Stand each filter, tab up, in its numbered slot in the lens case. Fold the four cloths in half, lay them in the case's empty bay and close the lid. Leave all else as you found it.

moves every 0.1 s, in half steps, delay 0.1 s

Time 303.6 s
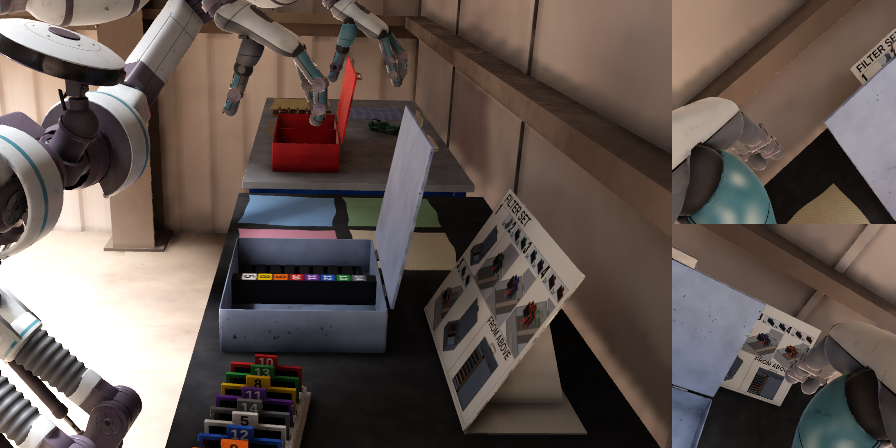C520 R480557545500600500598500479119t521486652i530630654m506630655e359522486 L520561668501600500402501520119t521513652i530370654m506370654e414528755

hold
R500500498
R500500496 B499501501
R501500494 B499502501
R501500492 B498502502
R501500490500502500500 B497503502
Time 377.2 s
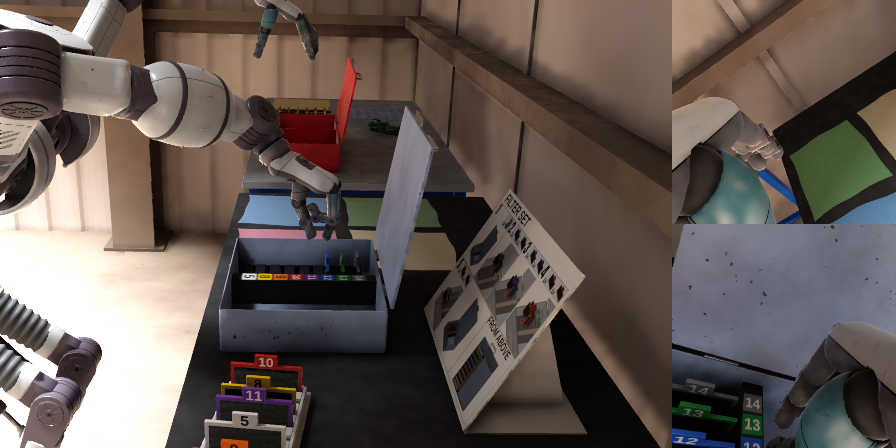C520 R497630601508600500592493462001t522542653i524574655m509554593e382547538 L470562762501600500400501496119t521513652i530370654m506370654e346528821

R483498407500530502500e468520468
R483498407498532502500
R485496410498532502500
R485498410498530502500
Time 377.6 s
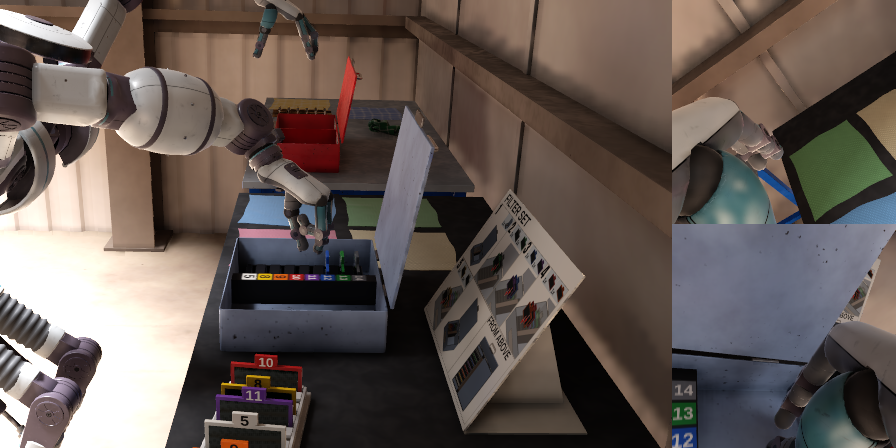C520 R493630581507600498581494442001t522542653i524574655m509554593e375551532 L470561762501600500400501496119t521513652i530370654m506370654e346528821

R485496408500530500500
R485498408500530500500e473520477
R485498408498532502500e476520479
R485498408498532502500
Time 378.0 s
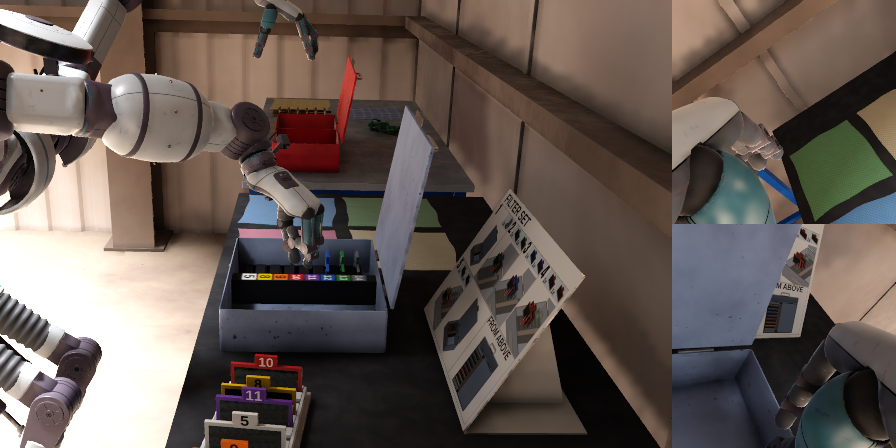C520 R489629562506600498567494426001t522542653i524574655m509554593e368555527 L470561762501600500400501496119t521513652i530370654m506370654e346528821

R487496408498530502500
R485496408498530502500
R485496408498530502500
R485496406500532502500e486516486
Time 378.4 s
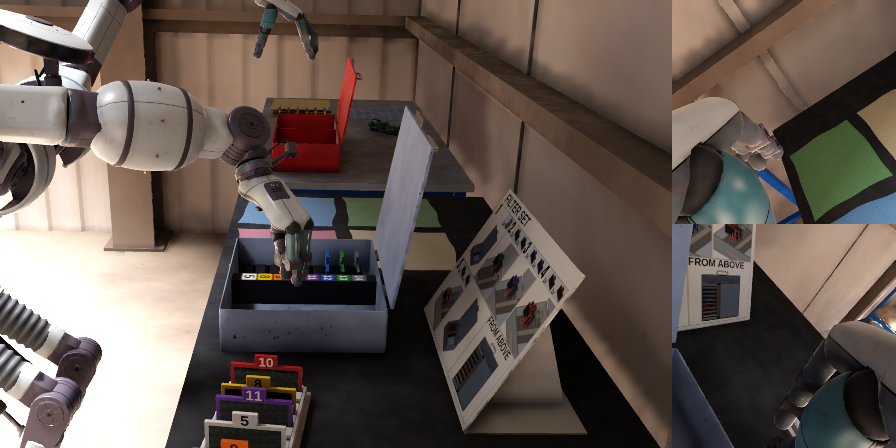C520 R486628543505600497549495413001t522542653i524574655m509554593e364558523 L470561762501600500400501496119t521513652i530370654m506370654e346528821

R485498406500532502500
R487498406498530500500
R487498408498530500500
R485496408498530502500
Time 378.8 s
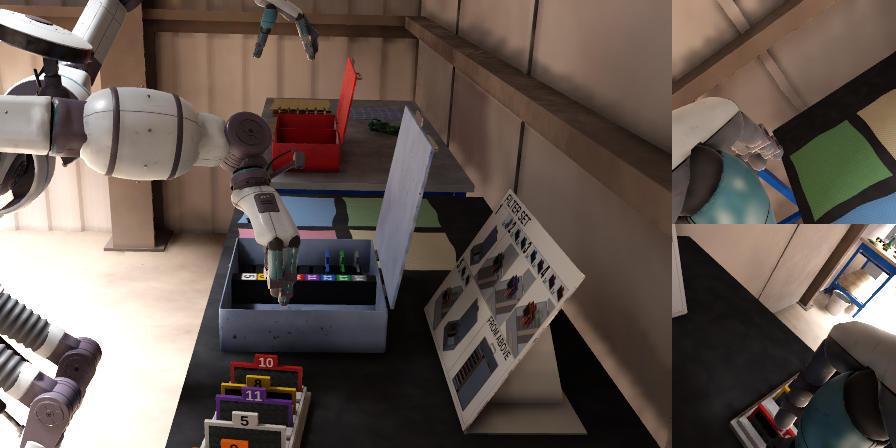C520 R482628526504600497532496405001t522542653i524574655m509554593e361561521 L470562762501600500400501496119t521513652i530370654m506370654e346527821

R485496408498532502500e498510496
R485496410498530502500
R485498410500530502500
R488498420500530502500
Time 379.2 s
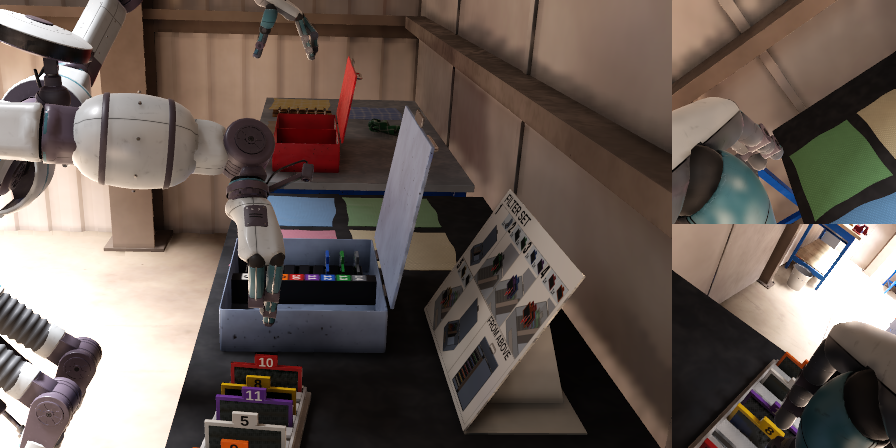C520 R478627504501600497508496400001t522542653i524574655m509554593e360563520 L470561762501600500400501496119t521513652i530370654m506370654e346528821

R490500434498530500500
R492504449498526500500
R493512459498520502500
R496520465498514502500
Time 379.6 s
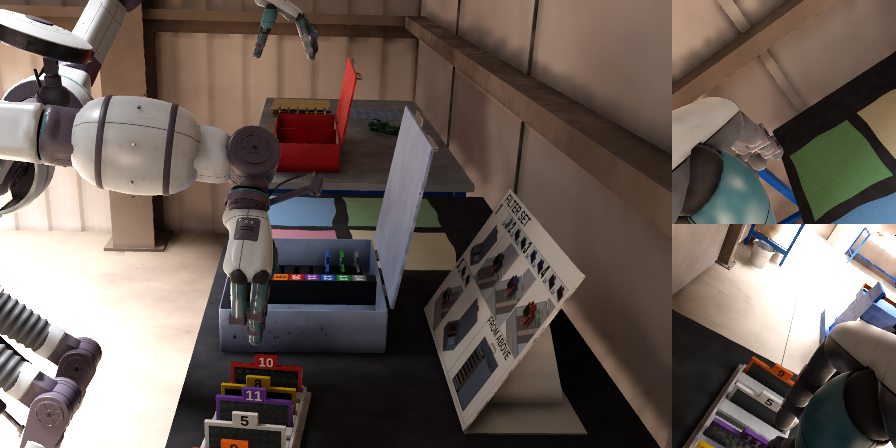C520 R476628494501600497490497401001t522542653i524574655m509554593e362563521 L470561762501600500400501496119t521513652i530370654m506370654e346528821

R495530471498510500500
R497540477500510500500
R498544486500510500500e514518498
R499542494500510500500
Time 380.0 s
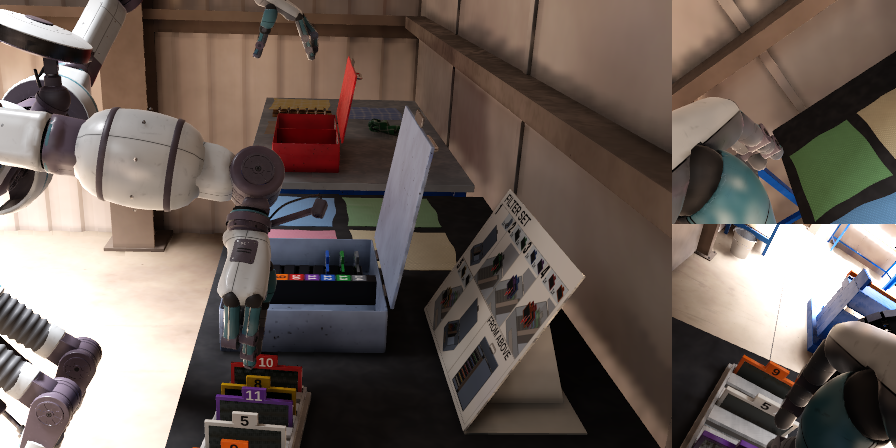C520 R475636488500600496481496402001t522542653i524574655m509554593e366565521 L470561762501600500400501496119t521513652i530370654m506370654e346527821

R500536498500508500500
R500524500500506500500
hold
hold
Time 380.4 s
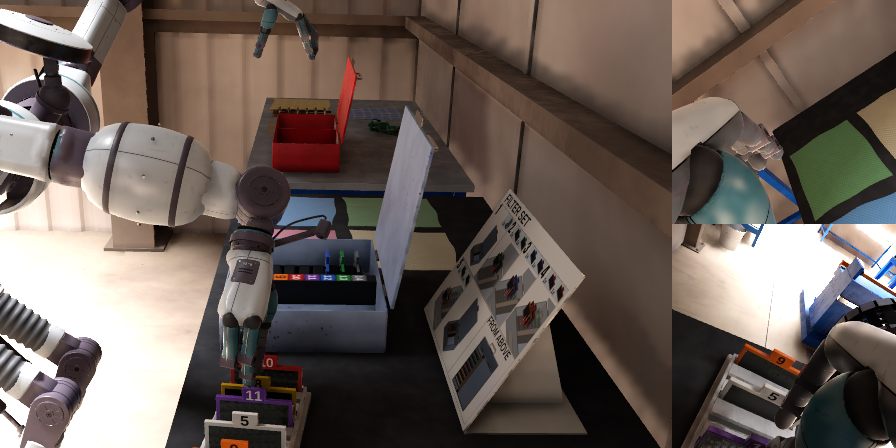C520 R475641488500600496477496403001t522542653i524574655m509554593e368566521 L470562762501600500400501496119t521513652i530370654m506370654e346527821

R500500500
hold
hold
hold
R500502500
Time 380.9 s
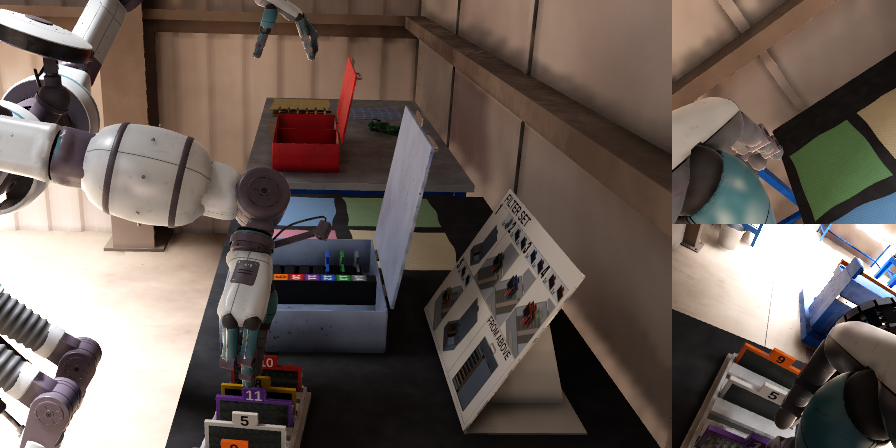C520 R475641488500600496477496403001t522542653i524574655m509554593e368566521 L470561762501600500400501496119t521513652i530370654m506370654e346527821

R500506500
R500510500
R500510500
R502510500
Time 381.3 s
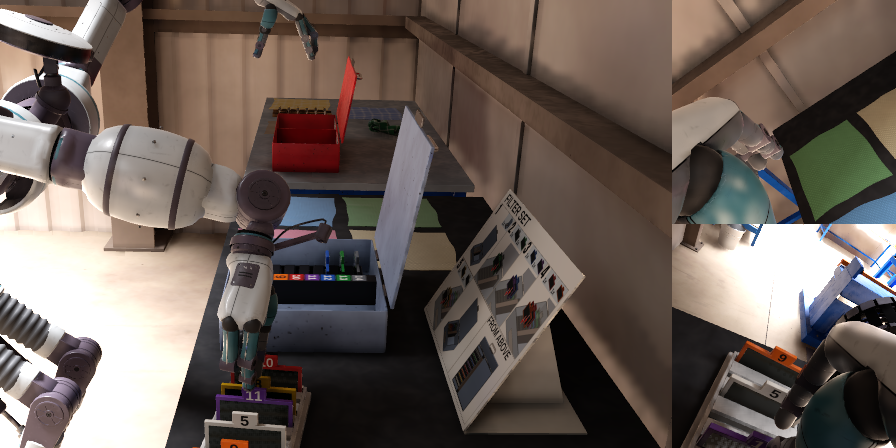C520 R475643488500600496477496403001t522542653i524574655m509554593e368567521 L470561762501600500400501496119t521513652i530370654m506370654e346527821

R502510500
R502512500
R500512500
R500512500
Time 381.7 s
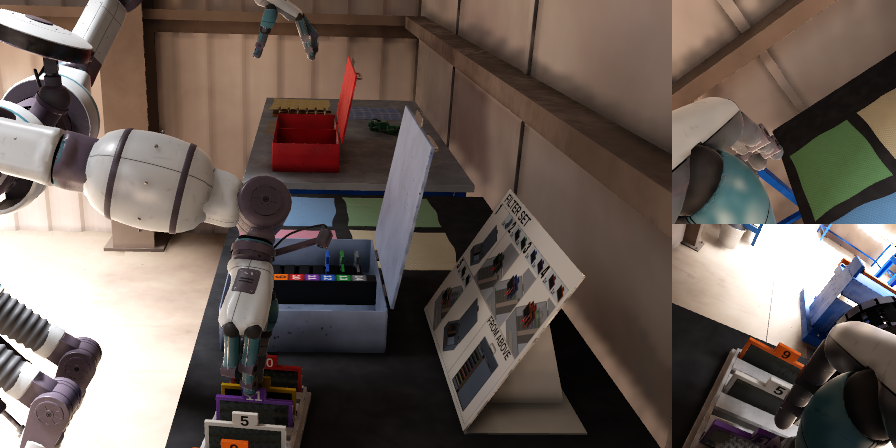C520 R475645488500600496477496403001t522542653i524574655m509554593e369567522 L470561762501600500400501496119t521513652i530370654m506370654e346527821

R500510498
R500510498
R502510500
R502508500
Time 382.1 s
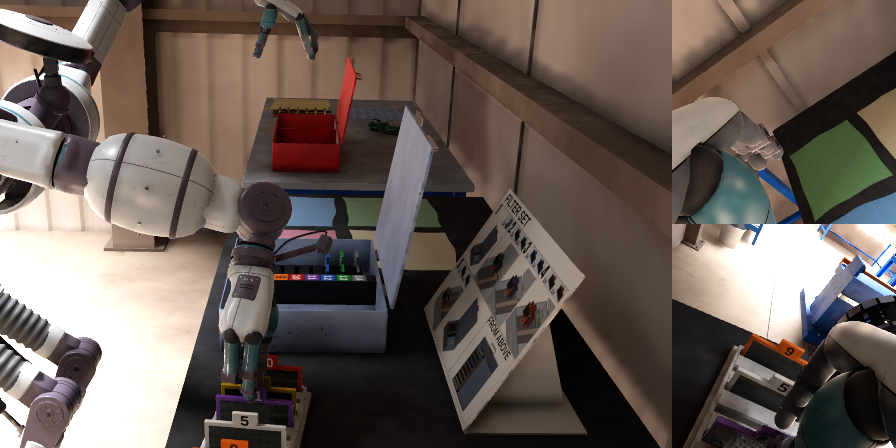C520 R476647488500600496477496403001t522542653i524574655m509554593e369568521 L470561762501600500400501496119t521513652i530370654m506370654e346527821

hold
R500500500
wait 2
Rt499503500i500496500
Rt499504500i500495500
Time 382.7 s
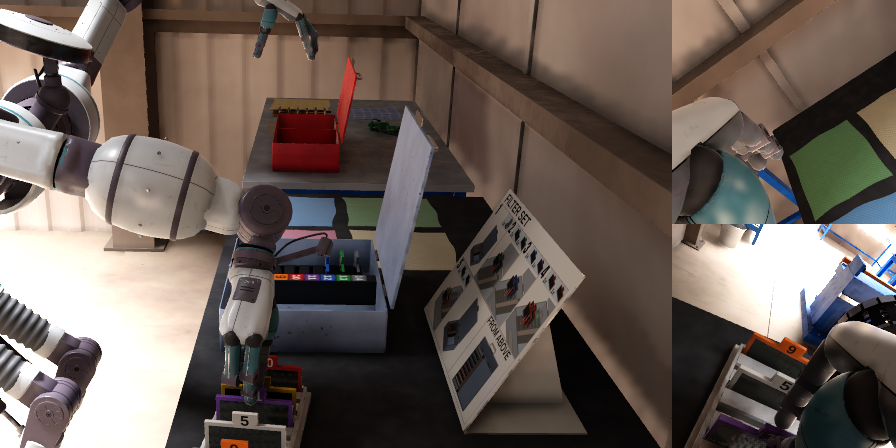C520 R476648488500600496477496403001t522542653i524574655m509554593e369568522 L470561762501600500400501496119t521513652i530370654m506370654e346527821

Rt500504500i501494500
Rt500504500i501494500
Rt500502499i500496499
Rt501508497i501490496m500500497
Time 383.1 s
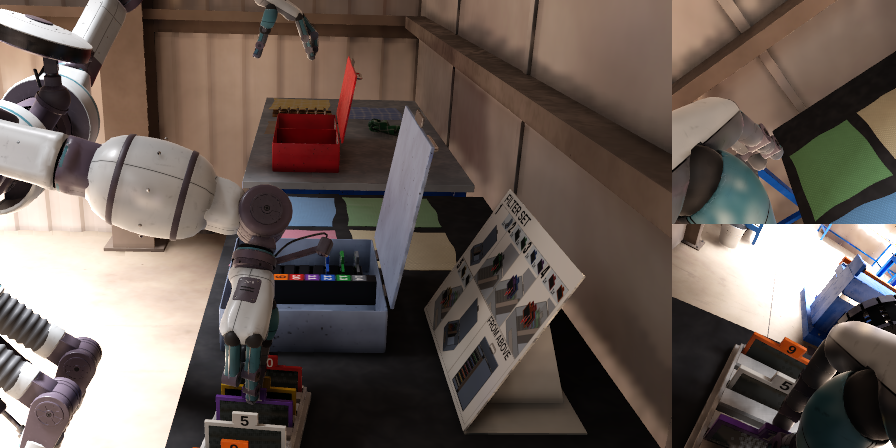C520 R476648488500600496477496403000t521546653i525569656m509554593e369568522 L470561762501600500400501496119t521513652i530370654m506370654e346527821

Rt502515494i503485493m500499496
Rt503520493i503487493m500499496
Rt502522493i503484493m500500496
Rt502519494i503482493m500500496
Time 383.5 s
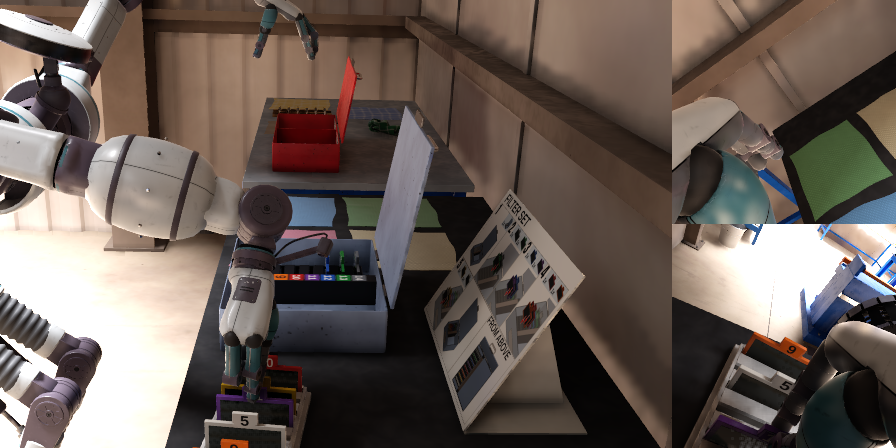C520 R476648488500600496477496403000t522547652i525568655m509554589e369568522 L470561762501600500400501496119t521513652i530370654m506370654e346527821

Rt502517495i503480493m500500496
hold
Ri502479492m500500496
R500496500
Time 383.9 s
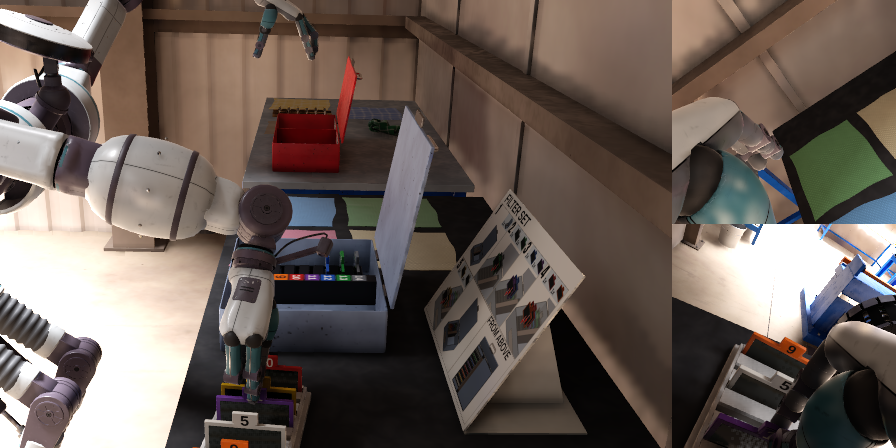C520 R476648488500600496477496403000t522548653i527568656m509554584e370568522 L470561762501600500400501496119t521513652i530370654m506370654e346527821

R500488500m500500496
R500482500
R500478500m500501498
R500478502498498502500
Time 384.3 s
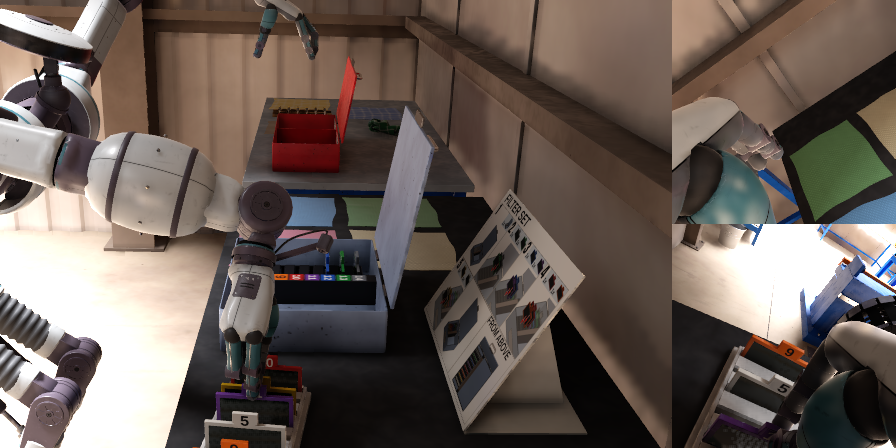C520 R476645488500600496477496403000t521548653i525568656m509554580e369567522 L470561762501600500400501496119t521513652i530370654m506370654e346527821

R500478502
R500476500500500500500
R502470500e496498500
R502460500
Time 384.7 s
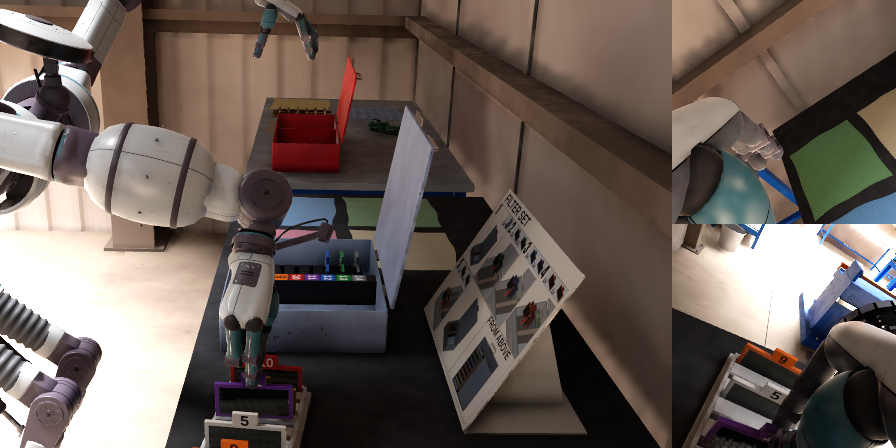C520 R476641488499600495478495403000t521548653i525568656m509555579e369565522 L470562762501600500400501496119t521513652i530370654m506370654e346527821

R500450500
R500440500
R500432502
R501436510500498502500
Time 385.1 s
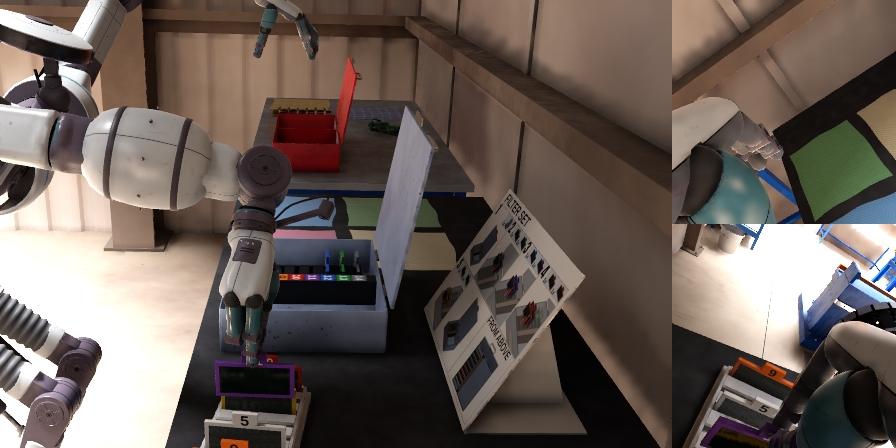C520 R476630488500600496477496403000t521548653i525568656m509555579e367562523 L470561762501600500400501496119t521513652i530370654m506370654e346528821

R503446525500496500500
R505464539500488500500
R506480551498478500500e481498494
R506494563498470500500e477506489
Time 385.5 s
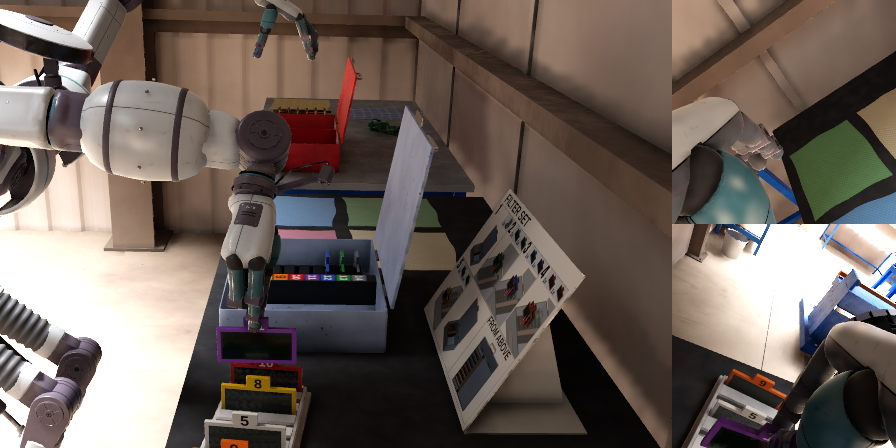C520 R477620492500600496481496402000t521548653i525568656m509555579e366558524 L470562762501600500400501496119t521513652i530370654m506370654e346528821

R507500571500468500500t504517494m500501500e479506489
R509502578502468500500
R510502582502468500500
R508502582500468500500
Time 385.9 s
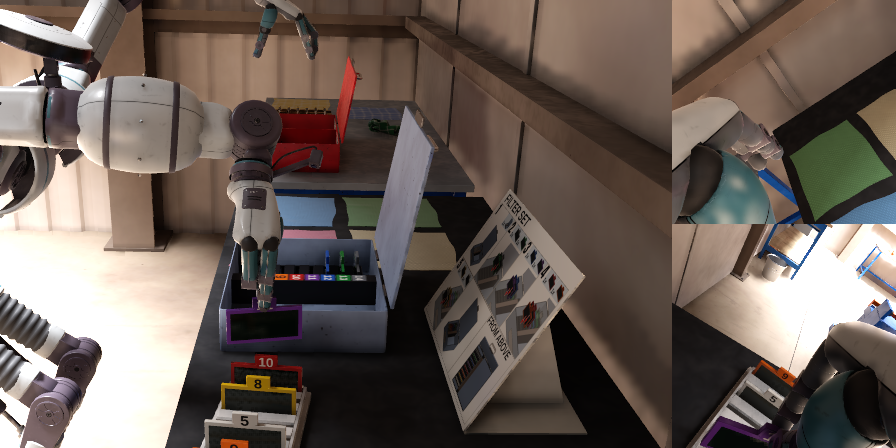C520 R479620509501600495506495400000t521548653i525568656m509556579e362558522 L470561762501600500400501496119t521513652i530370654m506370654e346528821

R508502582500468498500
R508502582502468498500
R508502580502468500500e495506495
R508502580502468500500
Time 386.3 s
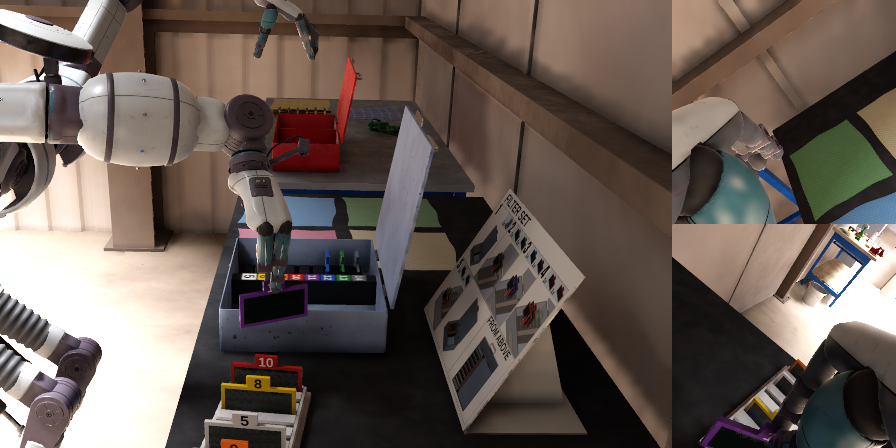C520 R481620526502600495529494405000t521548653i525568656m509556579e360558522 L470561762501600500400501496119t521513652i530370654m506370654e346528821

R510502580502468500500
R510500580502468498500
R508500582500466498500
R508502582500466498500
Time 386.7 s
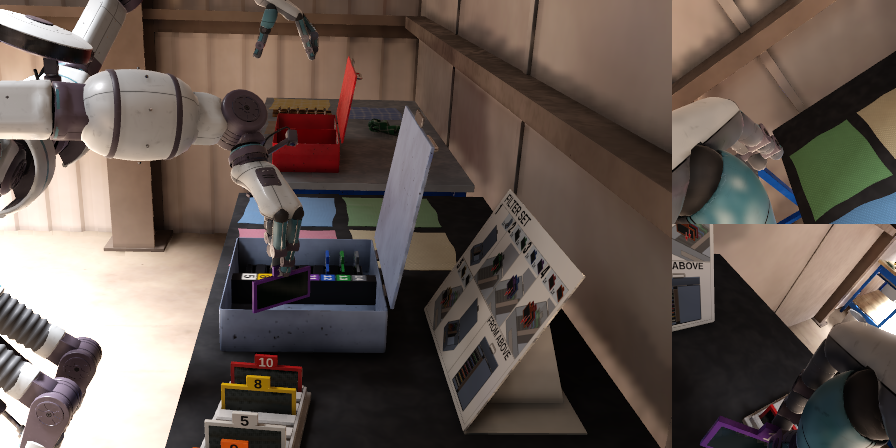C520 R483621542504600496550494414000t521548653i525568656m509556579e361557523 L470562762501600501400501496119t521513652i530370654m506370654e346528821

R508502580502468500500
R508502580502468500500e510500503
R508502580502468498500
R508502580502468498500
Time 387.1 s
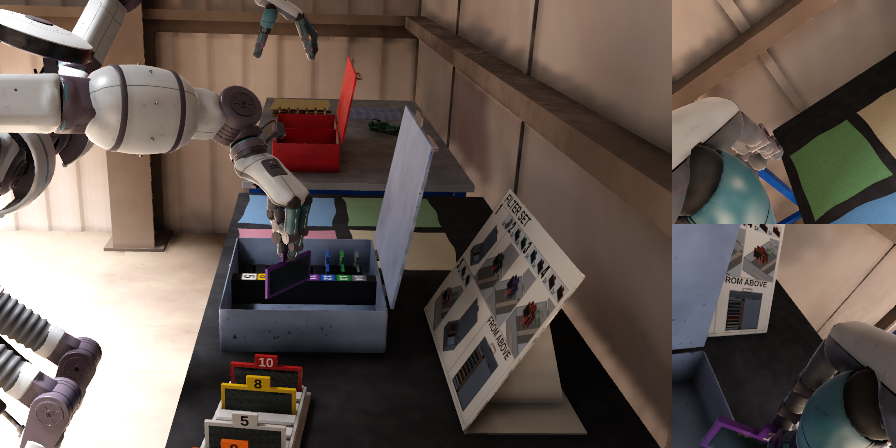C520 R485621559505600496569494428000t521548653i525568656m509556579e363555524 L470561762501600501400501496119t521513652i530370654m506370654e346527821

R510502580502468500500
R510500580502468500500
R510502580502468498500
R509502576502468498500
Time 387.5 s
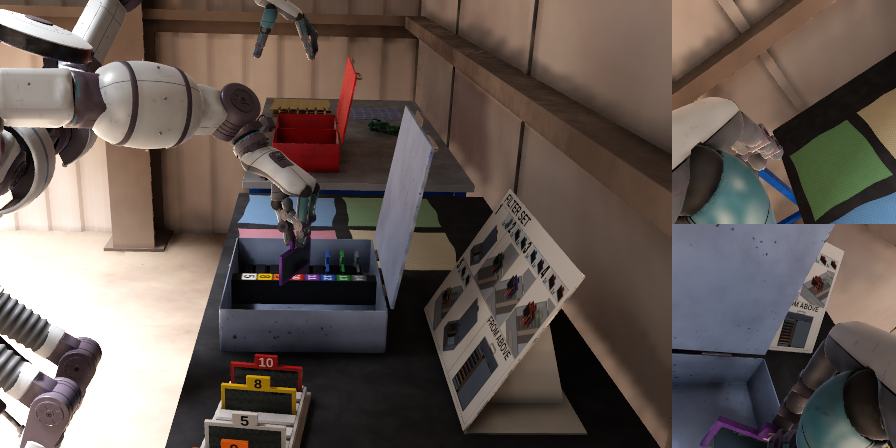C520 R488621576506600497584494446000t521548653i525568656m509556579e367552528 L470561762501600501400501496119t521513652i530370654m506370654e346527821

R508502569502468498500e513500506
R507500561502470498500e514504504
R507502555502472500500e513502506
R507502555502478500500e518492514
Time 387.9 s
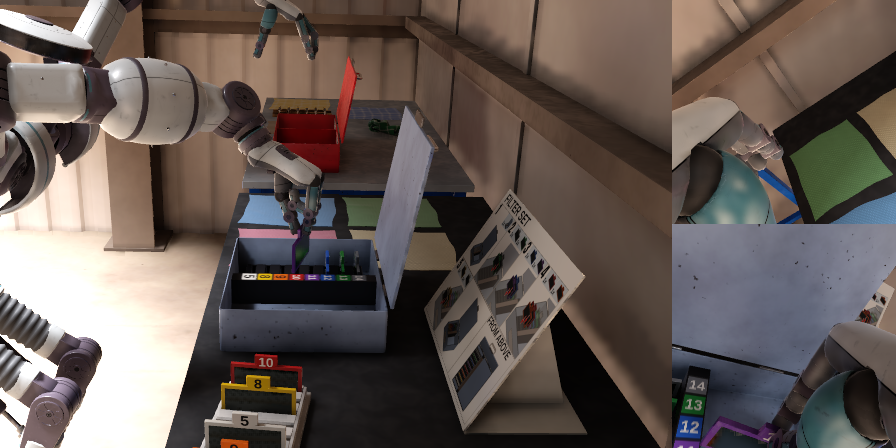C520 R490622590507600499594493466000t521548653i525568656m509556579e370551530 L470561762501600501400501496119t521513652i530370654m506370654e346528821

R509504561502486500500e526484521
R508504567500490500500e533480528
R508506569500490500500
R508504569500488498500
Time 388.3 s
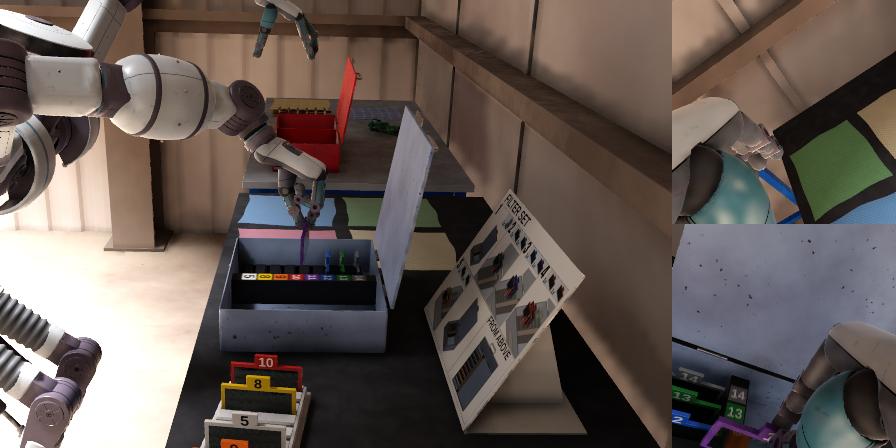C520 R492622604506600499597494476000t521548653i525568656m509556579e377547536 L470562762501600501400501496119t521513652i530370654m506370654e346528821

R508504567502488498500t505517494
R507506561502488500500
R506512551502488500500
R505518539
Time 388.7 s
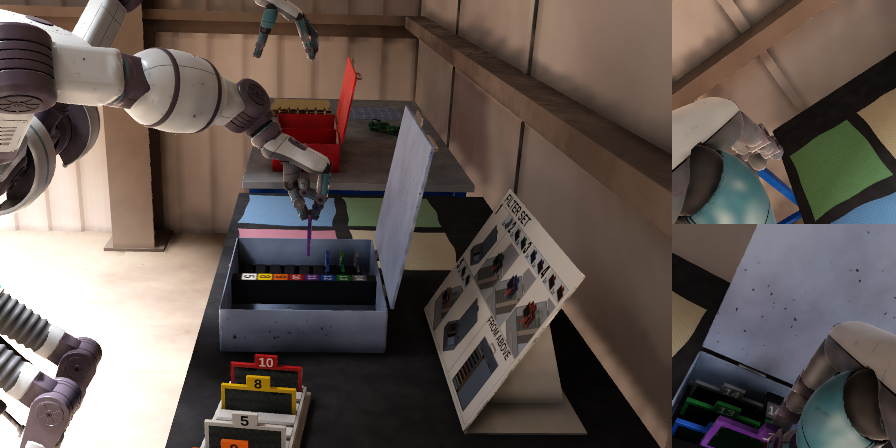C520 R493624616507600500598493484000t521548653i525568656m509556579e382544541 L470561762501600501400501496119t521513652i530370654m506370654e346528821

R503524527500496500500
R502528516
R501530508
R500530504
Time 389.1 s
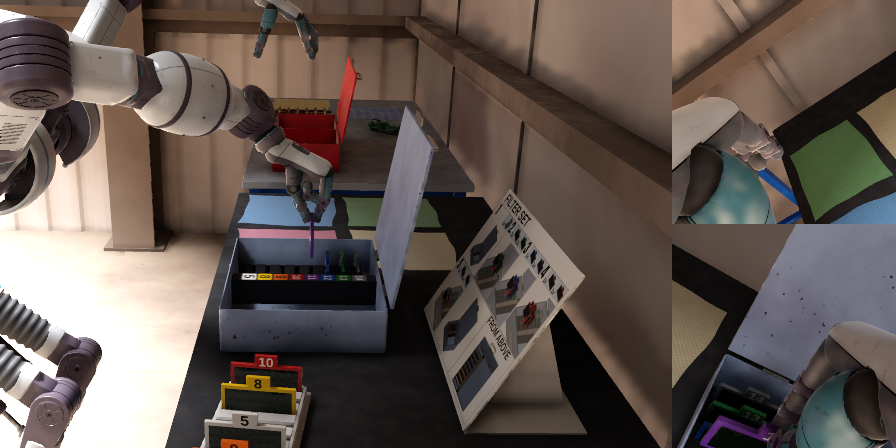C520 R494628622507600500599493487000t521548653i525568656m509556579e387543544 L470562762501600501400501496119t521513652i530370654m506370654e346528821

R498532500
R500532500e511518493
R500532500
R500532500
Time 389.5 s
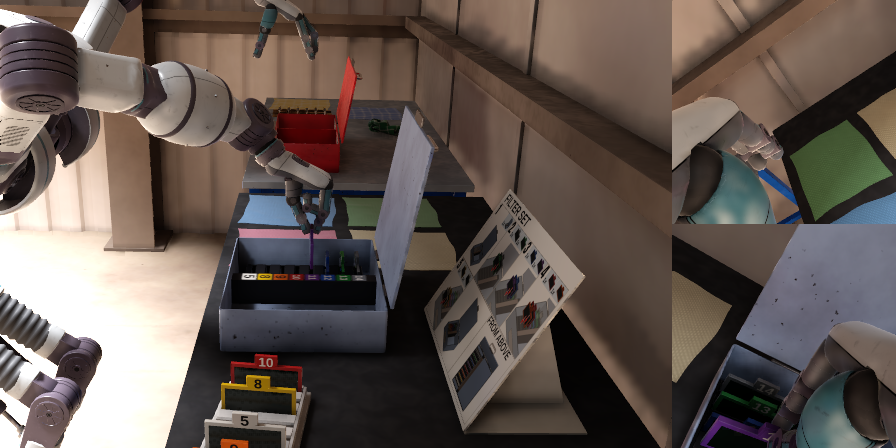C520 R494636623507600500599493487000t521548653i525568656m509556579e390547544 L470561762501600500400501496119t521513652i530370654m506370654e346527821

R500528500
R498520500
R498510500
hold
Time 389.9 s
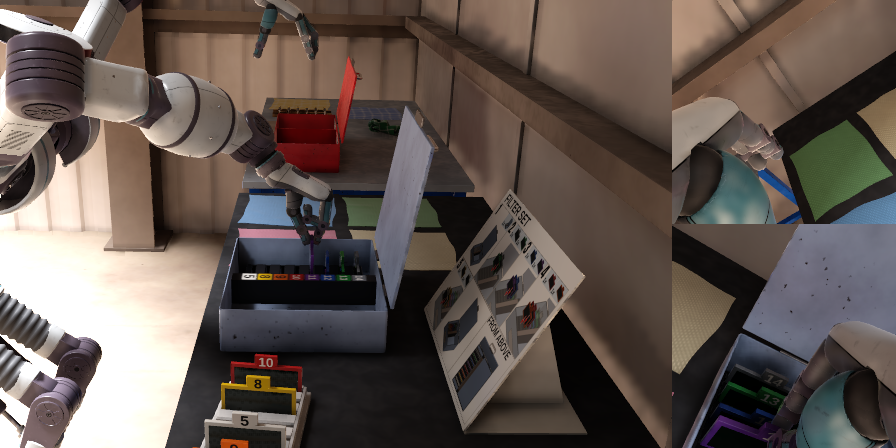C520 R494641623507600500599493487000t521548653i525568656m509556579e391548544 L470562762501600500400501496119t521513652i530370654m506370654e346528821

hold
hold
R502504500500500498500
R504508500500502498500
R504510498
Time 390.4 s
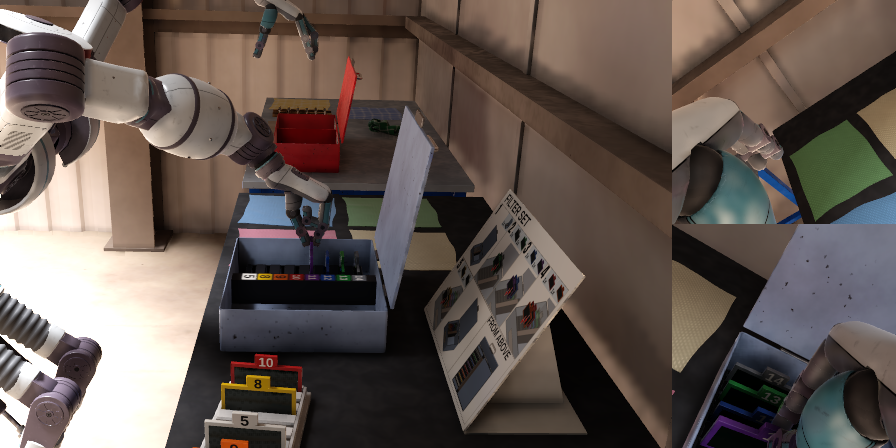C520 R494642623508600500599492487000t521548653i525568656m509556579e392549544 L470561762501600500400501496119t521513652i530370654m506370654e346528821

R502510498502502498500
R500512500
R500512500500502500500
R500512500
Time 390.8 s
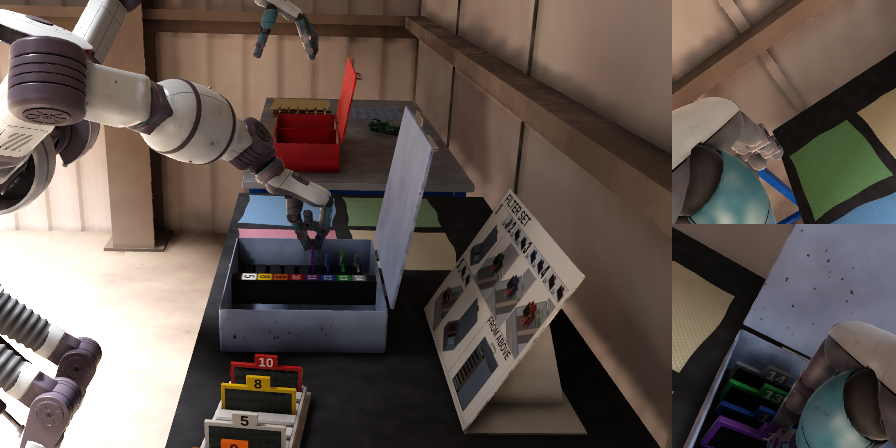C520 R495644623508600501599492486000t521548653i525568656m509556579e393550544 L470561762501600500400501496119t521513652i530370654m506370654e346528821

R500512500
R500512500
R500510500
R500510500
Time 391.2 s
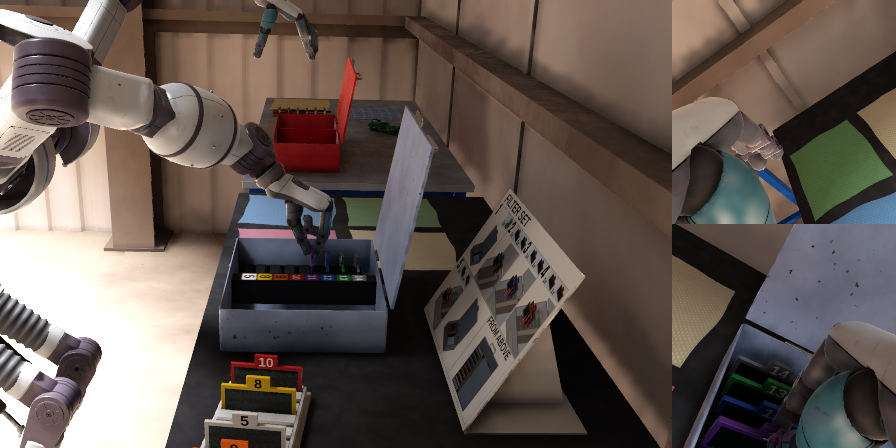C520 R495647623508600501599492485000t521548653i525568656m509556579e394551544 L470561762501600500400501496119t521513652i530370654m506370654e346528821

R500510500
R500512500
R500512500
R500512500
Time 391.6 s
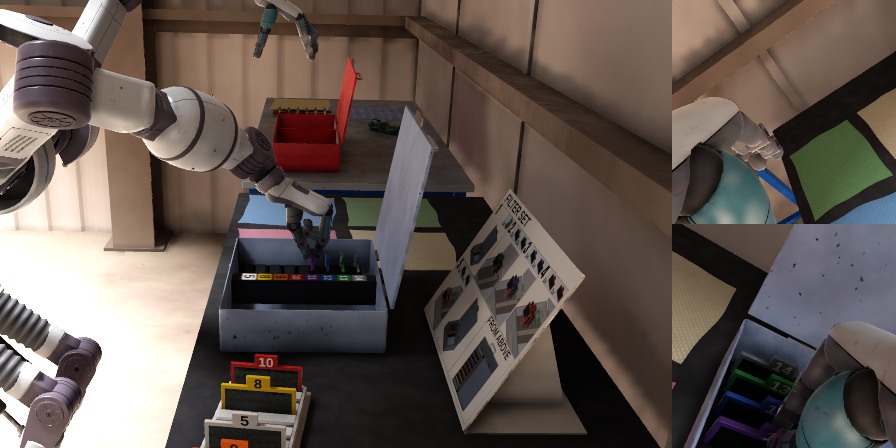C520 R495649623508600501599492485000t521548653i525568656m509556579e394551544 L470561762501600500400501496119t521513652i530370654m506370654e346528821

R500510500
R500500500
hold
hold
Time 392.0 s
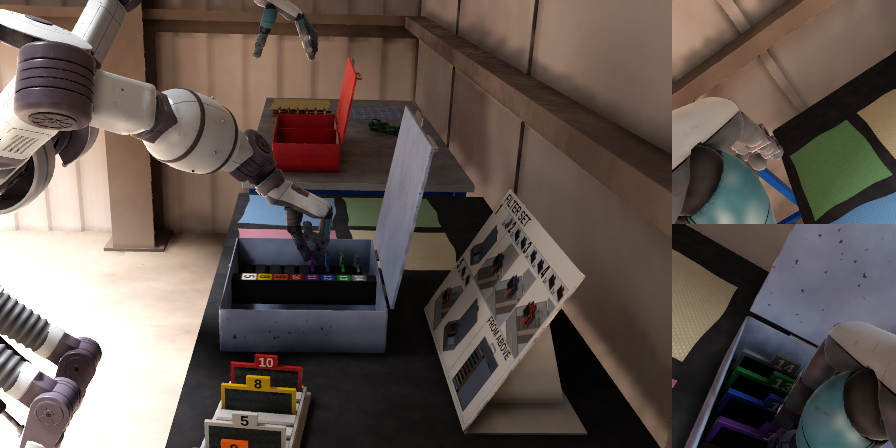C520 R495649623508600501599492485000t521548653i525568656m509556579e395551545 L469561762501600500400501496119t521513652i530370654m506370654e346528821

R500500500
hold
hold
Rt504512496i502486495
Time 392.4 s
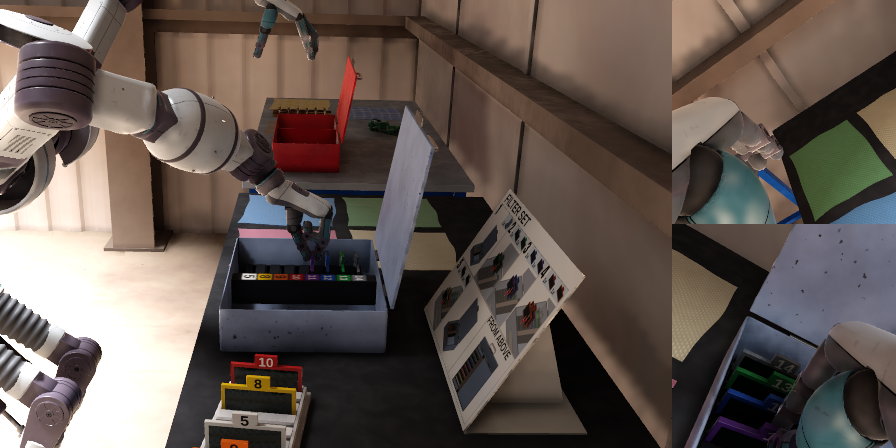C520 R495649623508600501599492485000t521547653i525568656m509556579e395551545 L470561762501600500400501496119t521513652i530370654m506370654e346528821

Rt501504499i500496499
Rt500499500i500501500
hold
Rt500499500
Ri500501500
Rt501497500i500503500
Rt501494500i499506499m500499505
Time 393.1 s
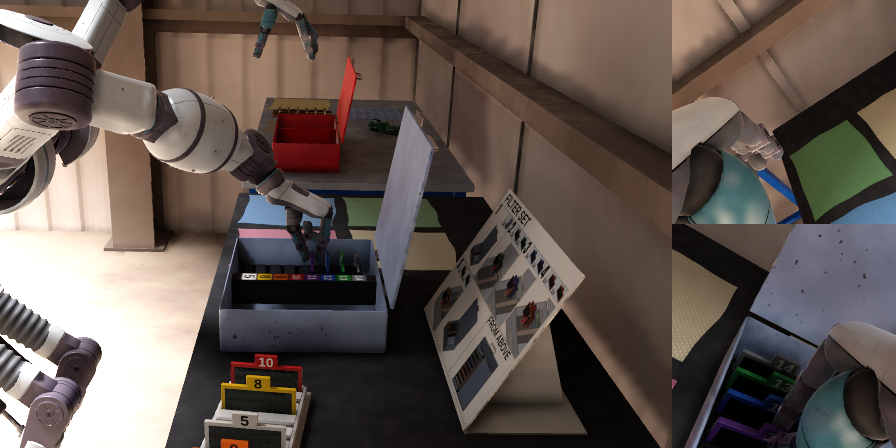C520 R495649623508600501599492485000t521546653i525571656m509556579e394551545 L470561762501600500400501496119t521513652i530370654m506370654e346528821

Ri499505499m500498509
Rt500498500i499502499m500499509
Rt500501500m500501505
Rm500500503
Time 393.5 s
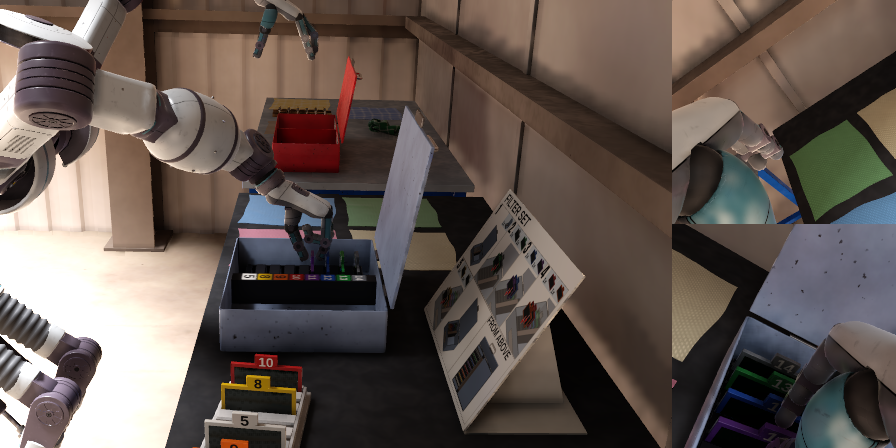C520 R495649623508600501599492485003t522541653i524575655m509554588e394551545 L470561762501600500400501496119t521513652i530370654m506370654e346528821

Rm500500503
hold
Rm500500503
R500498500
R500490500
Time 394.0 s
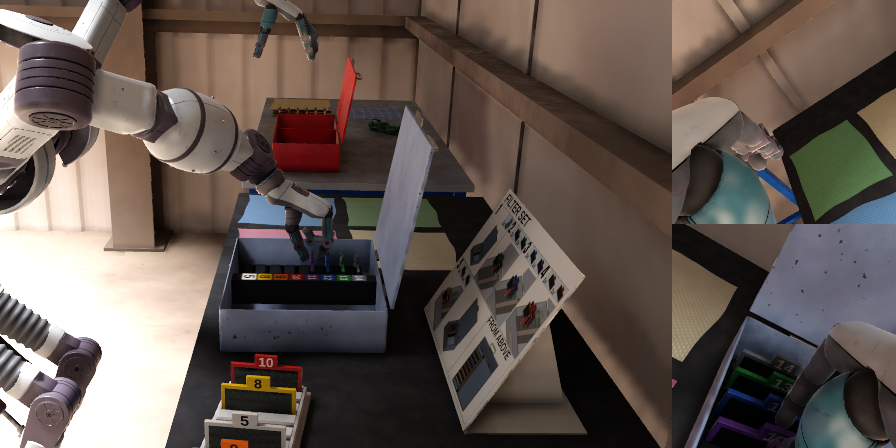C520 R495649623508600501599492485002t522542653i524575655m509554593e394551545 L470561762501600500400501496119t521513652i530370654m506370654e346528821

R498480500
R498472500
R496468500
R498464500
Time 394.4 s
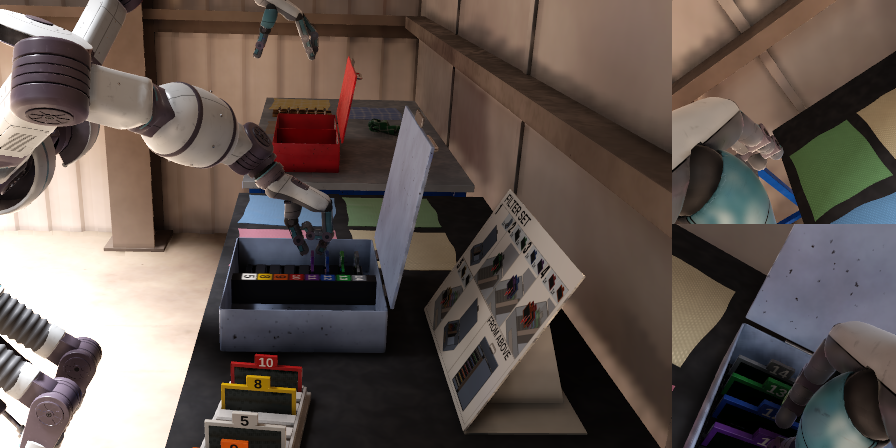C520 R494644623508600501599492485002t522542653i524575655m509554593e392549544 L470561762501600500400501496119t521513652i530370654m506370654e346528821

R496458498
R495446487
R493444477500502500500
R492456465500510500500e468496480
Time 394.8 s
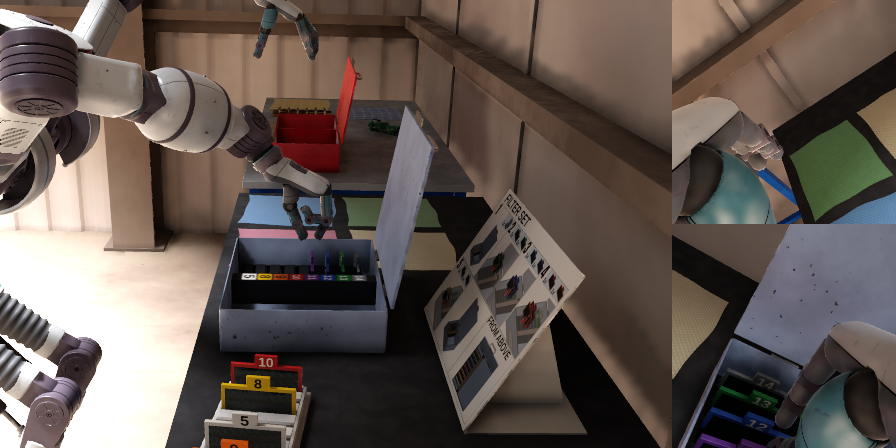C520 R493635621508600501599492485002t522542653i524575655m509554593e389546543 L470562762501600500400501496119t521513652i530370654m506370654e346528821

R491476455500518500500
R495490445500526502500
R496494437500530502500
R493498429500532502500
